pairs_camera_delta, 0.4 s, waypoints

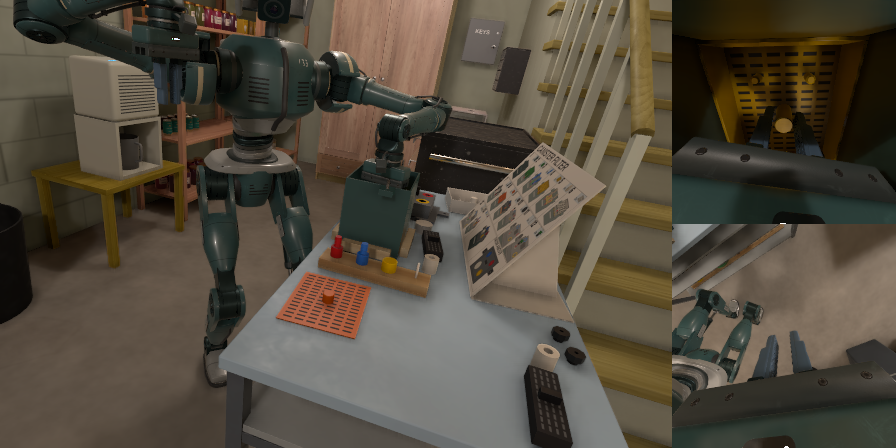R -325 -246 767, -13 91 39, -52 27 -81, 18. L 112 -38 1019, -13 91 38, -84 -30 44, 28. Base. Camera 433, 13 -91 -39

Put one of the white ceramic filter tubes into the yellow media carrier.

L: position x=+17 y=-69 z=-38 rotation rx=-0.5 ry=-0.5 rz=-0.4 | base forward=+0 left=+0 turn_left=+0.0
